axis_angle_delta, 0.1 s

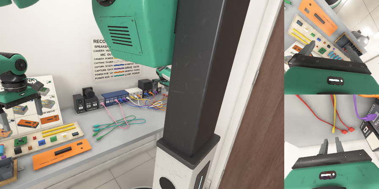R 395 -622 89, -6 -49 -87, 99 -12 0, 25. L 368 341 212, 0 0 -100, -41 91 0, 110. Base. Camera -291 397 548, 64 -66 -39, -70 -71 5

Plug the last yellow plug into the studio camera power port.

right position: -1.2 -1.8 -1.1; rotation: 0.00 0.01 -1.00 8.5
left position: 0.0 0.0 0.0
